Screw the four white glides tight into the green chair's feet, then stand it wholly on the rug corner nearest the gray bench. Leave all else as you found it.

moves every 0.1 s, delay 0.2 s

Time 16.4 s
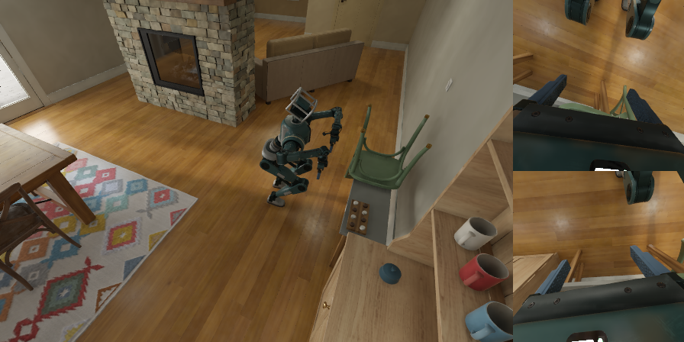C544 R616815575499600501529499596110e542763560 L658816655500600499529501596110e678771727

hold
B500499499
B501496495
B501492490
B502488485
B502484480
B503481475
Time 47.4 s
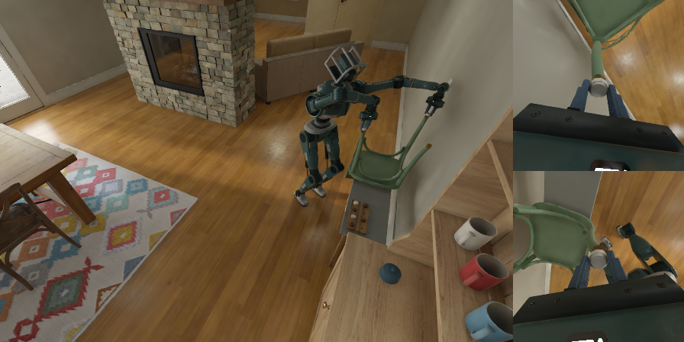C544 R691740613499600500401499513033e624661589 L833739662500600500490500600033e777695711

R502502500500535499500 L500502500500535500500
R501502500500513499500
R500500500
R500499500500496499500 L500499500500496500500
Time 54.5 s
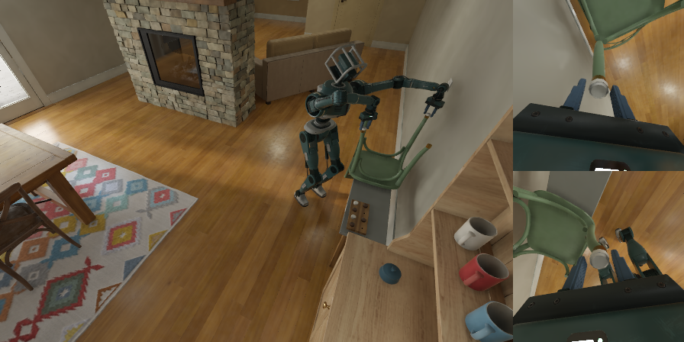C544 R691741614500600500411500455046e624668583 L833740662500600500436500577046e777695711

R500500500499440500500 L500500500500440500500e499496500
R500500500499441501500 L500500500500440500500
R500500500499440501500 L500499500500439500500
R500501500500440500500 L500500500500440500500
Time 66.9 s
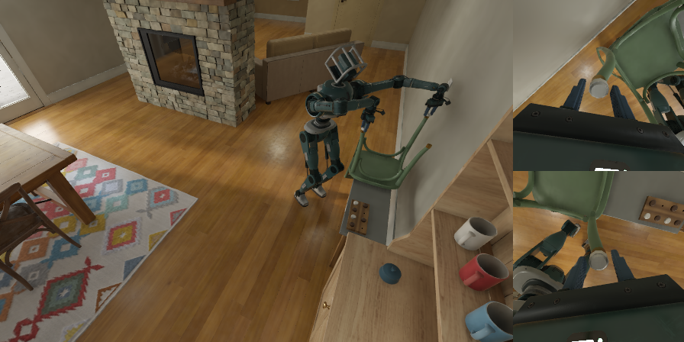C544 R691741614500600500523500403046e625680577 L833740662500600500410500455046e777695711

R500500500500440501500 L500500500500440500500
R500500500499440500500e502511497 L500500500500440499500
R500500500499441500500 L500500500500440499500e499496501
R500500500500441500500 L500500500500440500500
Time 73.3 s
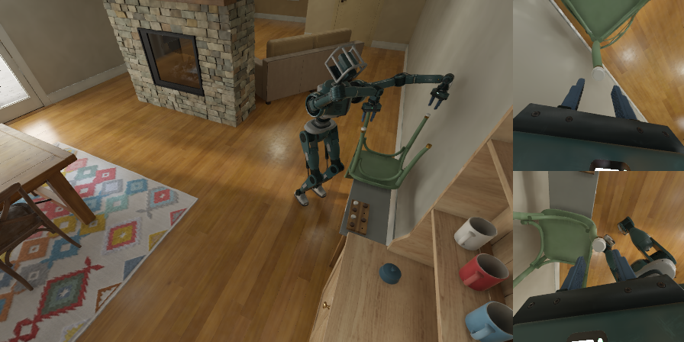C544 R691724613500600500400500500050e621660588 L833723662500600500478500597050e776689706

B502490506
B503488507
B503486508
B504483510
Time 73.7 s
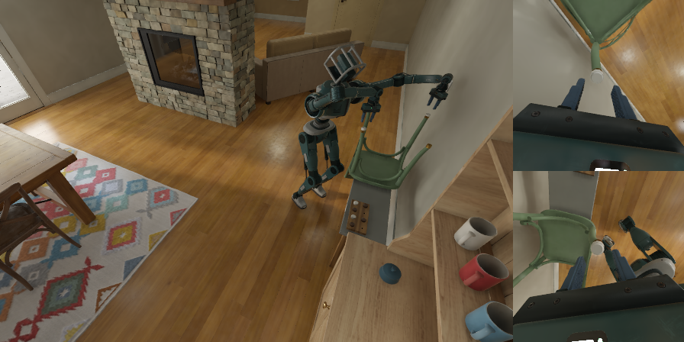C544 R689724611500600500400500499050e619660585 L830723663500600500476500597050e772689706

B504481511
B505479512
B505478513
B506476514
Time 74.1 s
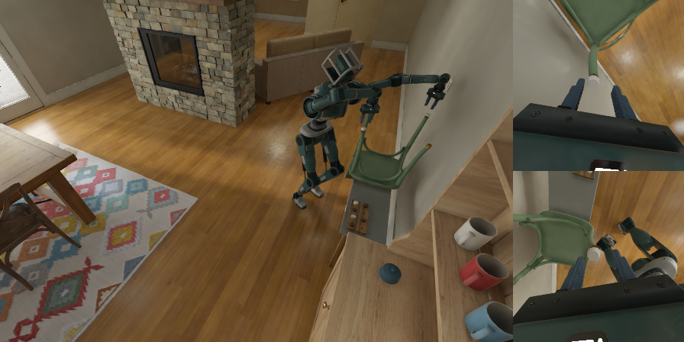C544 R685724607500600500400500496050e616660578 L825723663500600500473500596050e766689704

B506474515
B506472516
B507471518
B508470518
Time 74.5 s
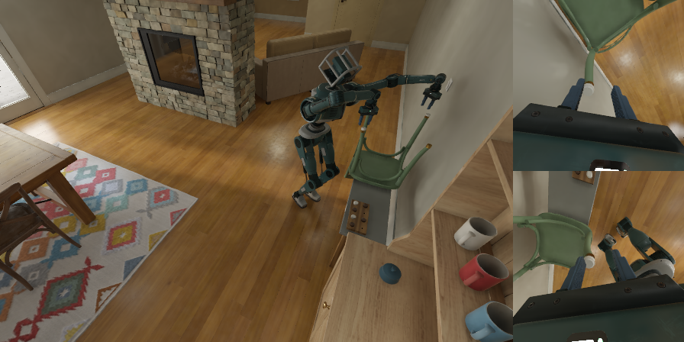C544 R681724601500600500400500491050e613660569 L818723663500600500469500595050e757689701

B508468519
B508466520
B508465521
B508464521
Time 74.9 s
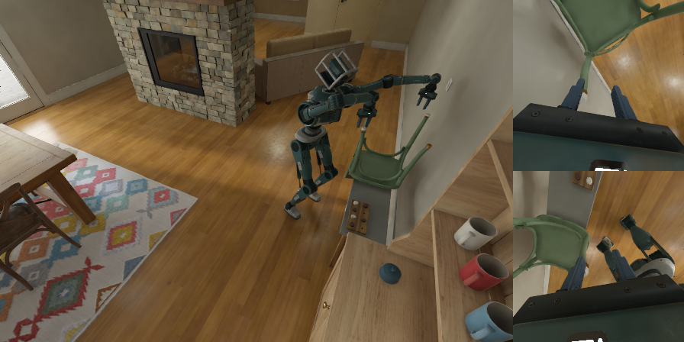C544 R676724593500600500401500486050e610660557 L809723663500600500463500593050e746689698

B509463521
B509463522
B510461523
B510461523
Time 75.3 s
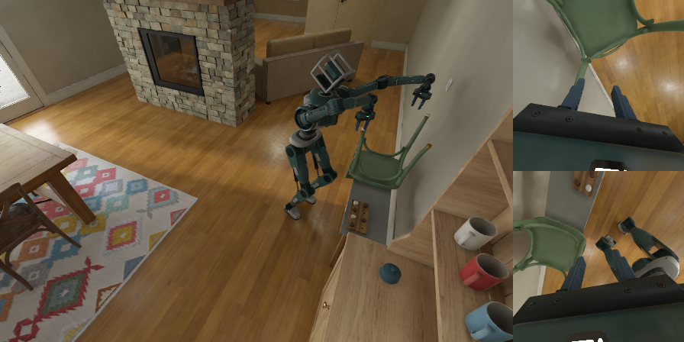C544 R670724583500600500402500479050e607660543 L798723662500600500458500591050e733689692

B510460524
B509460524
B509459524
B510459524
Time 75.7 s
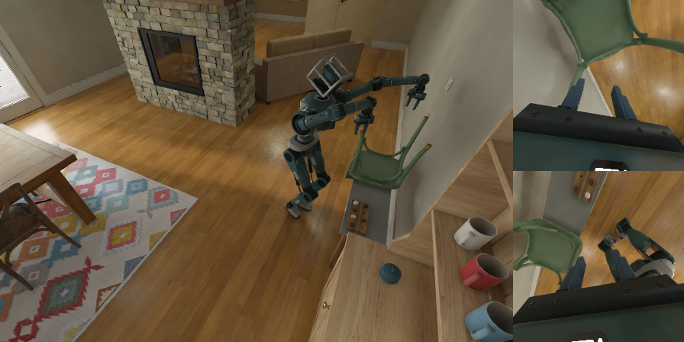C544 R665724573500600500404500472050e605660528 L787723660500600500451500587050e720689686

B510460524
B510460524
B510460524
B510460523
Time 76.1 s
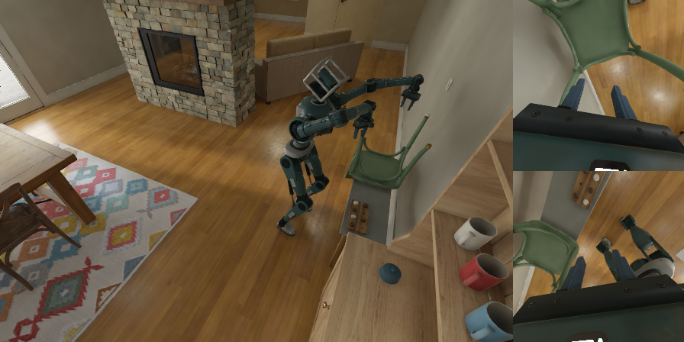C544 R660724562500600500406500465050e604660513 L776723658500600500445500584050e707689679

B510460523
B509461523
B509462522
B509463522
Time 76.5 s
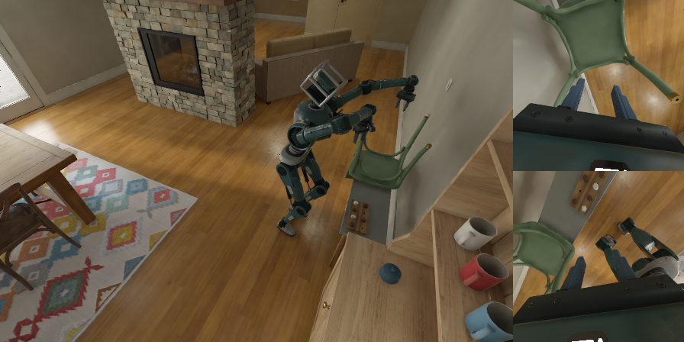C544 R657724550500600500409500459050e603660498 L765723654500600500439500579050e695689670

B509464521
B508465521
B508466520
B508467520
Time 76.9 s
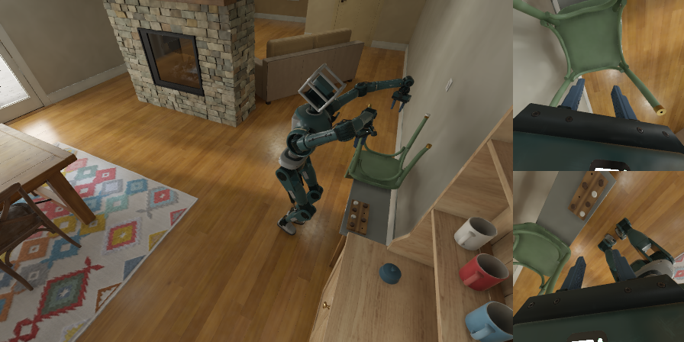C544 R654724540500600500412500453050e604660484 L756723650500600500434500575050e684689662

B508468519
B507470517
B506472516
B506474516
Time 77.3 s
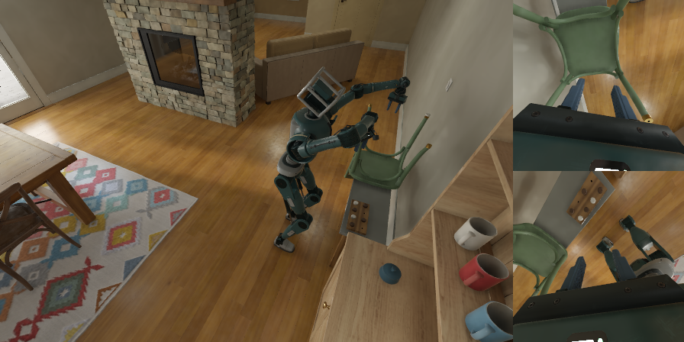C544 R652724529500600500415500448050e606660472 L747723646500600500430500571050e676689654

B506476515
B506477514
B505479512
B504481511
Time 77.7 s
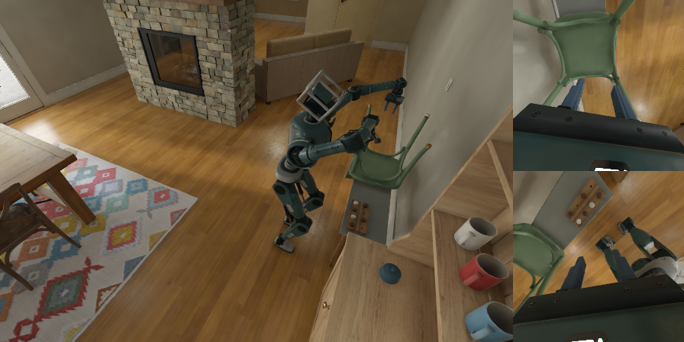C544 R651724523500600500417500444050e607660463 L741723644500600500427500568050e669689648

B504483510
B503485509
B503487507
B502489506
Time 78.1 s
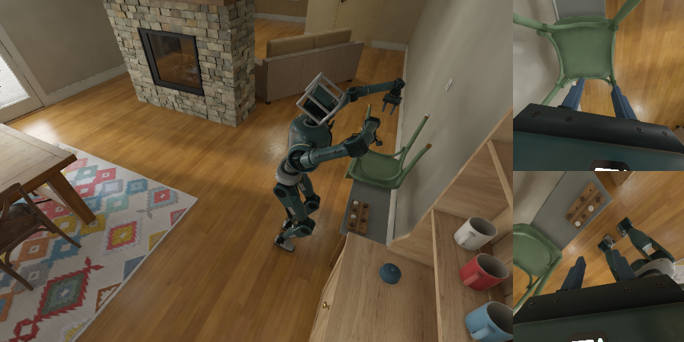C544 R651724518500600500419500442050e609660456 L737723641500600500425500566050e665689643

B502492505
B501494504
B501496502
hold
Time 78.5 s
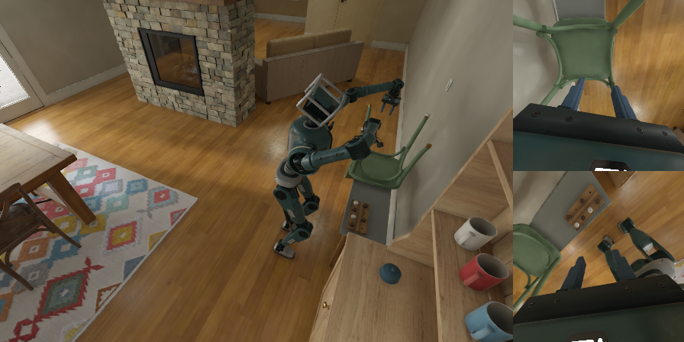C544 R650724515500600500420500441050e609660453 L735723640500600500424500565050e663689641

hold
hold
R501509498500494500500 L500508491500494500500
R502519494500487501500 L499517480500487501500
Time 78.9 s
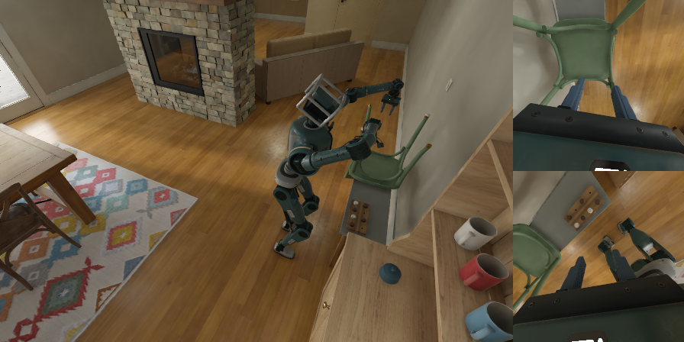C544 R650724515500600500420500440050e610660452 L735723640500600500424500565050e662689640

R504529490500482502500 L498527470500480502500
R506536488500478501500 L497533463500474502500
R506542488500477500500 L495538458500470501500
R506545488501477500500 L493540455501467501500
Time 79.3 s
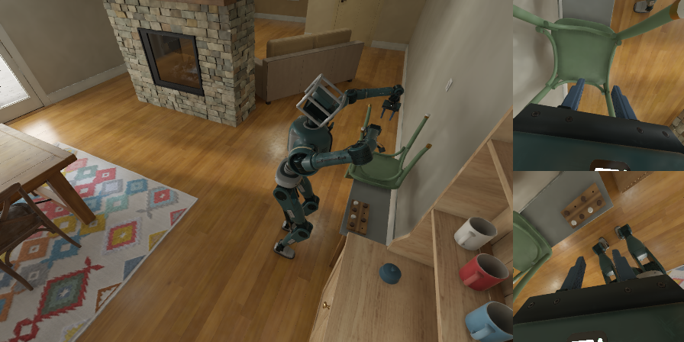C544 R652736511498600500437499422050e613667449 L734734628498600500409498541050e663692642

R507547489501480499500 L491542454501465500500
R508548489500484498500 L490543454500465500500
R507548491500488498500 L488542455500465500500e507506493
R507549492500491498500 L486542455500465500500e509505490
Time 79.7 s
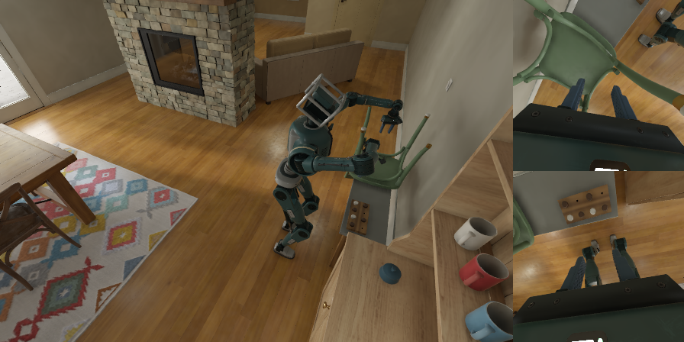C544 R655756506499600500463500407050e618679444 L730752608497600501400497492050e664697641

R507549493500495498500 L485542455501465500500e510505487
R507550494500498497500 L484543455501464500500
R507548496500502497500e511522506 L484541456501465499500
R507548497500506497500 L482542457502465499500
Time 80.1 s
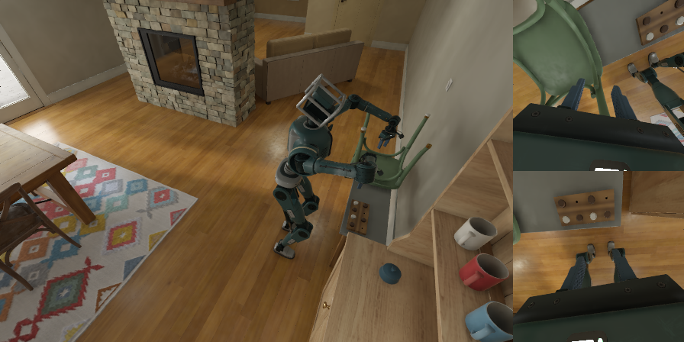C544 R658777504502600501472501404050e623691444 L724770589497600501417498444050e669700635

R508547498500511497500 L481542458502465499500
R508548499501514498500 L480543458501465499500
R509546500501518498500 L479543459501465499500
R509545501501522498500 L478544460502465499500
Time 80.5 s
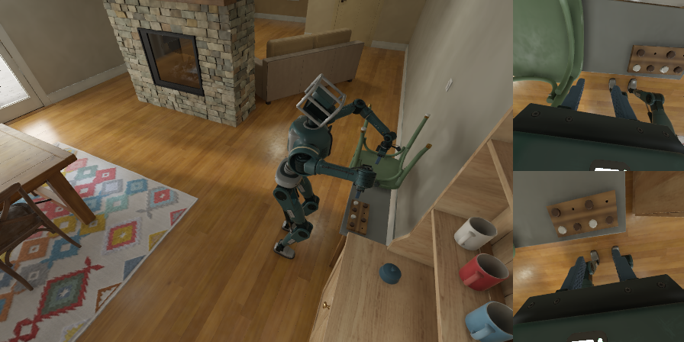C544 R661798503505600500458503409050e627702447 L716788570498600502456501410050e675704624

R510543501501526498500 L477544462502466498500
R511541501502529499500e506530514 L477544464502467497500
R511541501502532500500 L475546465502466496500
R512540501502533500500 L475547468502466496500
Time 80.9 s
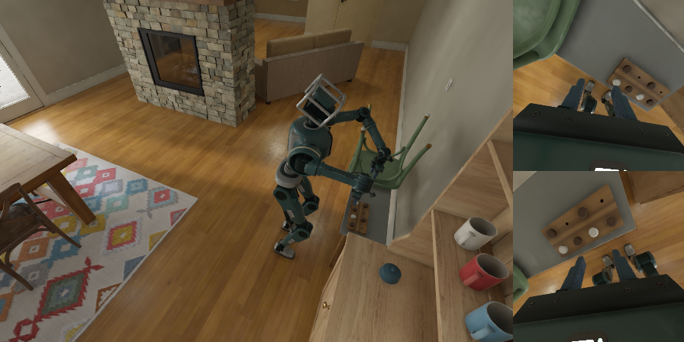C544 R665817503507600500428505431050e630716452 L706808554499600505505505400050e680713609

R512539501501534501500 L473549471501465497500e500528464
R513535501502533502500 L474548475499466497500e497529468
R511531501502530503500 L476544481497468498500
R509524500501524503500 L480536488496472499500
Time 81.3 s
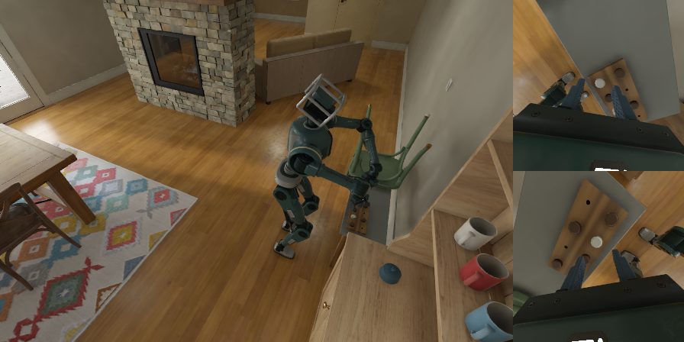C544 R671835504504600499402503479050e631731460 L693831540501600506557504418050e680725593

R506517500501516502500 L486527494496478500500
R504511500501510501500 L491519497497485500500
R502506500500506500500 L495510498498491500500
R501503500500503500500 L497505499499496501500
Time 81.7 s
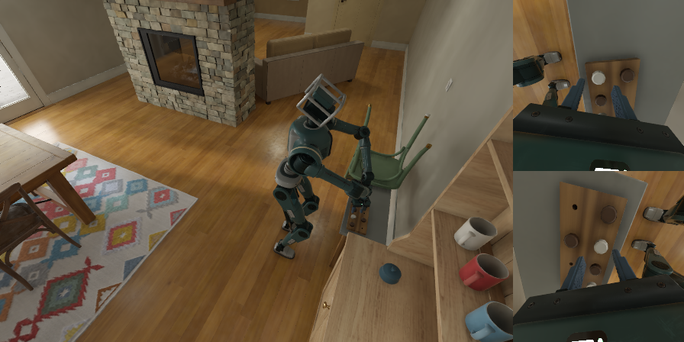C544 R673842504500600500400500501050e630739465 L688841538500600501578500437050e678734590

hold
hold
hold
R499507500500502500500 L500507499500502499500
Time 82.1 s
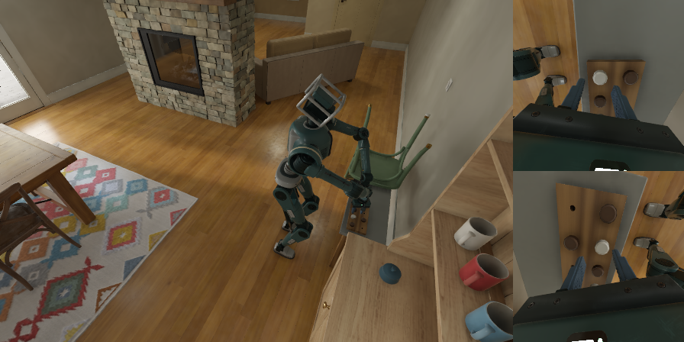C544 R674843504500600500400500504050e630740465 L688843537500600500580501440050e678735590

R497515501500504500500 L500515497499503499500
R496521502500505500500 L500520496499504500500
R496523502500504500500 L501522497500504500500
R497522502500503500500 L500522498
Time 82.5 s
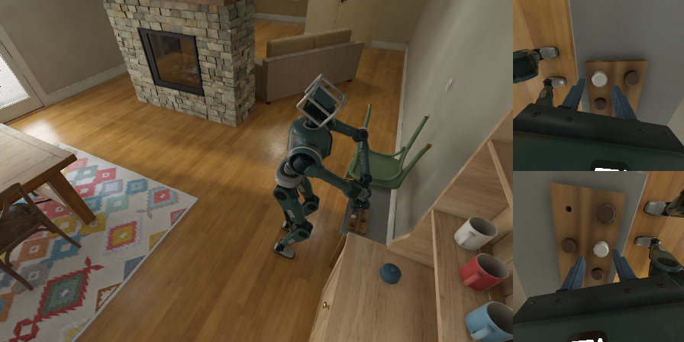C544 R673848504500600500400500509050e628744468 L688848537500600500578500437050e676739588

R499519500 L500519499500501500500
R500514500 L500513499
R500509500500500500492 L500508500500500500492
R500504500 L500504500
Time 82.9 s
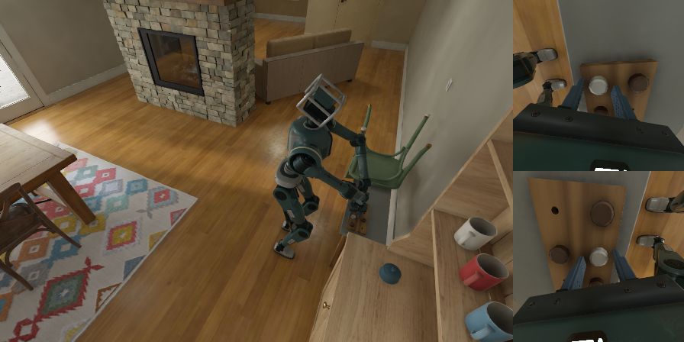C544 R672857505500600500401500511050e626750473 L688856536500600500576500435049e673746585

R500502500500500500474 L500503500500500500477
hold
hold
hold
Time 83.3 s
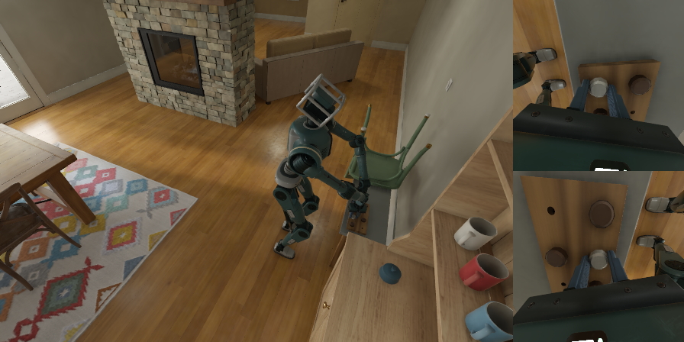C544 R672857505500600500401500511033e626751474 L688857536500600500576500435033e672747584

L499501501
R500496500 L499497501
R500488500500499500500 L500490501
R501474500500496500500 L501477500
R501461500500490500500 L500465500500502500500e513472510
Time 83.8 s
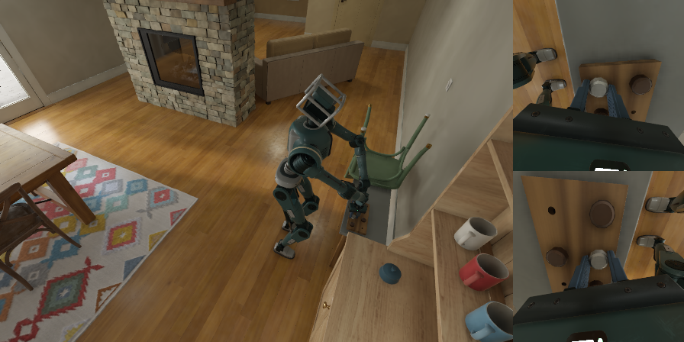C544 R672856505500600500401500511033e627749472 L688856536500600500576500435033e673745585

R503454497500473502500 L500456501501506499500e515464510
R506452492501455503500 L499452503503509499500e512467515
R511450487501447502500 L497450505502510499500e509471522
R514450484501447501500 L496450507501510500500e507470523
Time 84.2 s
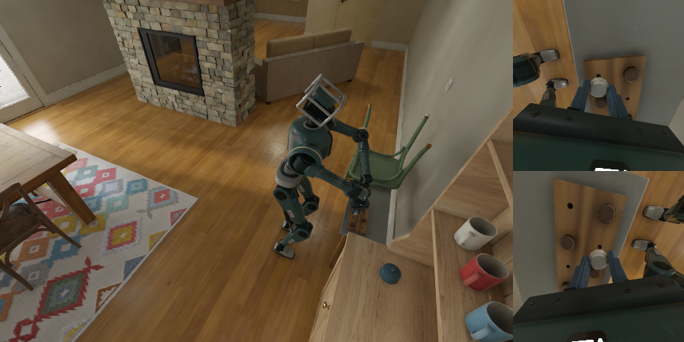C544 R673836503498600500404498472033e630736462 L688837536501600502571500429033e679732590

R515451482501448501500 L495451509500508500500
R515450480501447500500 L495451510500506501500
R513450479501448500500 L494451511500504501500
R512451480501448500500 L494452512500502502500
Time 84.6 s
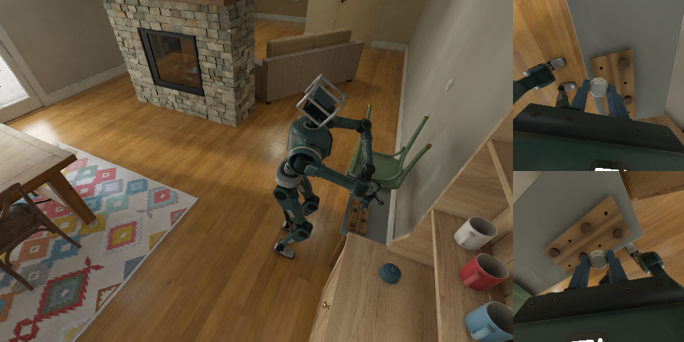C544 R679818496497600501444499417033e630722454 L686818539502600501563500422033e681718601

R511451480501448500500 L494452512
R510451480501448500500 L494452512500499501500e494472524
R509451479501448500500e493475488 L494451512500497501500e493472522
R508451479501448500500 L494451511501495501500e492474521
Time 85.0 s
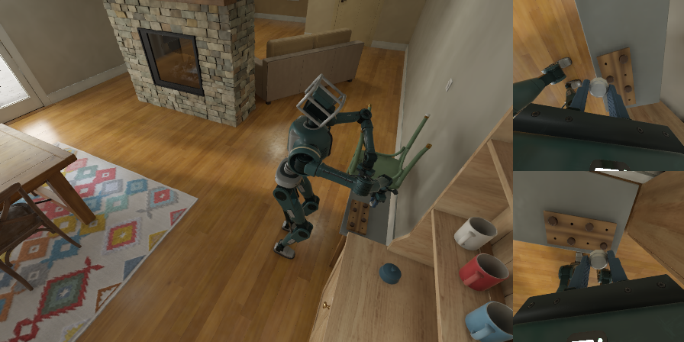C544 R684794486498600501526501404033e627712446 L683795545501600501561500421033e680706612

R508450480501448500500 L494451511501493501500e491476519
R506452480500448500500 L493453512501492501500e489478521
R505452480500449500500 L493452511500490500500
R504452479501449500500 L492452511500489500500
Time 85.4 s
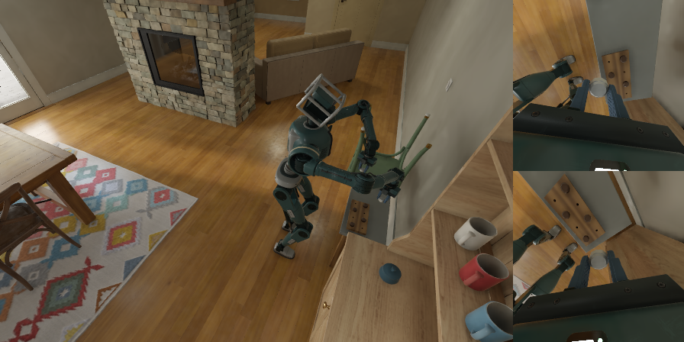C544 R687775479498600501581503441033e624702442 L680776550500600501567501426033e675696621

R503453479501450500500 L492453511501488501500
R502452478500449499500 L492452512501486501500
R501454480500449499500 L491453512501485500500e485477513
R501453479500449500500 L491452512500484500500e483476514
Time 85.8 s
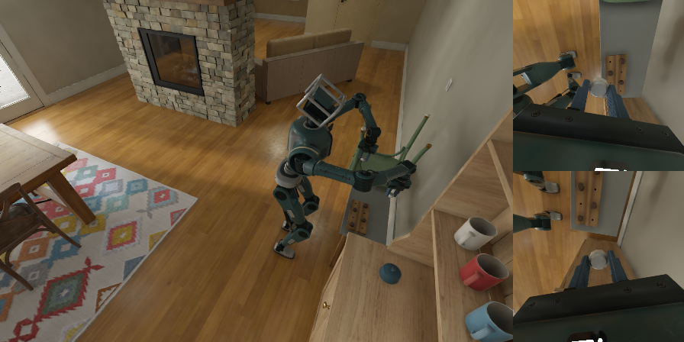C544 R689754470498600501599502512033e620695439 L677755554499600501578501438033e670688629

R500454479500450500500 L490453511500483500500
R499456480500451500500 L490454511500483500500
R498458481500453499500 L490456511500483500500
R498461483499457499500 L490460511500483500500
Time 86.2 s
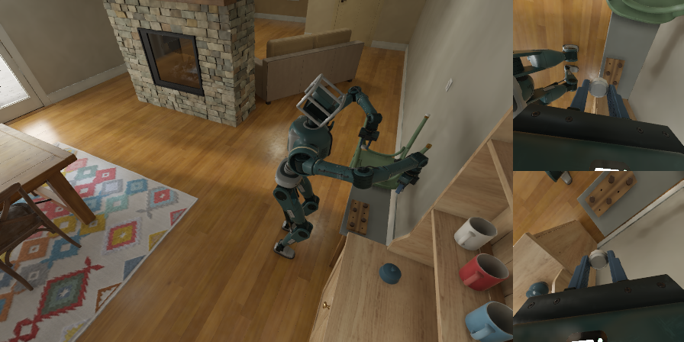C544 R689734461499600501564500577033e618688439 L673735560500600501591501459033e663680634

R498470486499466499500 L492468509500486500500
R499478490499475500500 L495477506500490500500
R499489494500487500500 L497488503500495500500
R500496498500495500500
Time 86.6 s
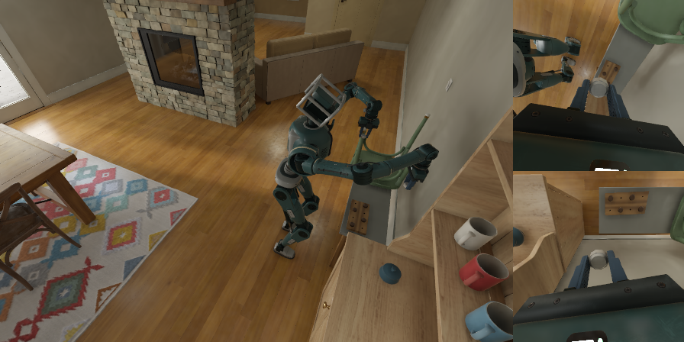C544 R688719454500600500513500599033e617683440 L669719564500600500598500480033e659676637

hold
hold
hold
hold
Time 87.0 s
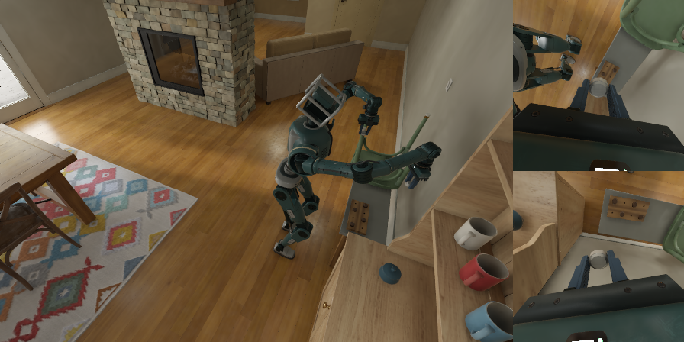C544 R688717453500600500505500600033e617683440 L668717564500600500599500483033e658676638

hold
B501502500
B502505501
B502508502
B503510502
B504512502
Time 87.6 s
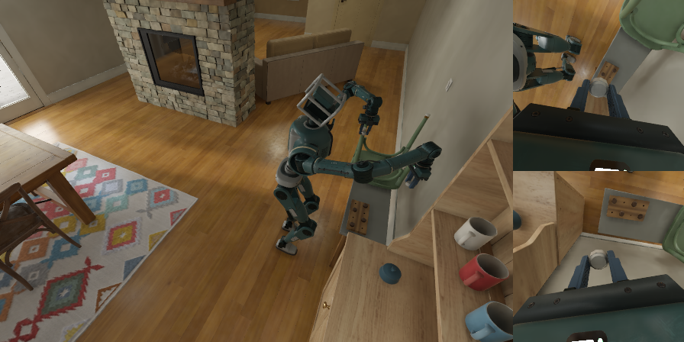C544 R690717455500600500504500600033e618683442 L670717567500600500599500483033e659676639

B505515502
B505517503
B506519504
B507522504
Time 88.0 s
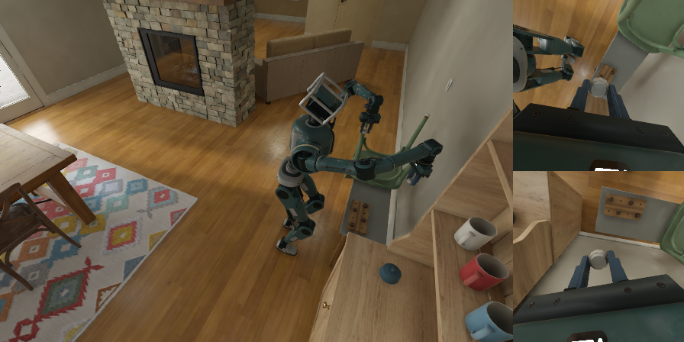C544 R694717460500600500504500600033e623683447 L673717572500600500599500484033e663676645

B507524504
B508526505
B508528506
B509530506
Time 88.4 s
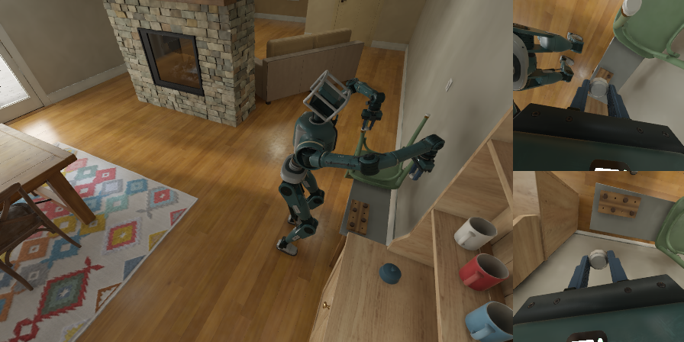C544 R702717470500600500502500600033e631683456 L680717581500600500599500485033e668676654

B510531505
B510533506
B511534506
B511535507
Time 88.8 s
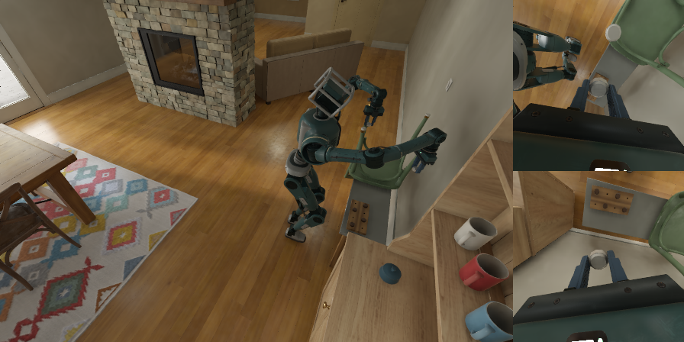C544 R712717483500600500501500600033e642683468 L688717594500600500599500487033e675676667

B511537507
B511538507
B512538507
B512539507
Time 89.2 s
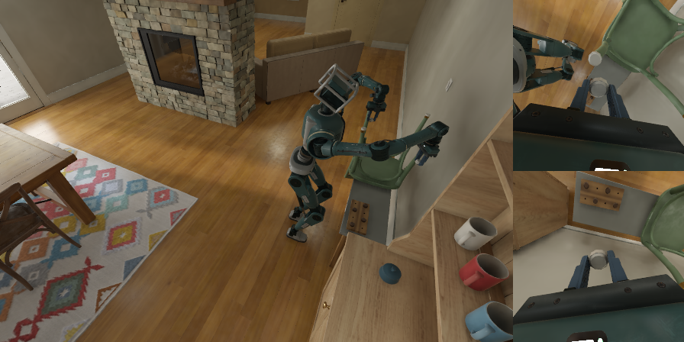C544 R724717499500600500499500600033e653683482 L697717610500600500599500489033e683676682

B513541507
B512541507
B513541508
B512540508
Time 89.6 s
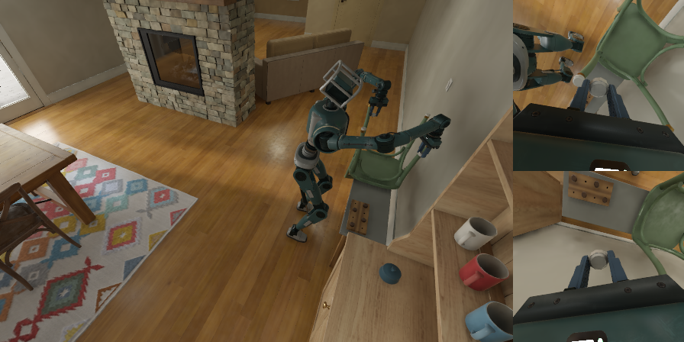C544 R736717517500600500496500600033e666683498 L707717626500600500600500491033e691676699

B512540508
B512540507
B513540507
B512539507
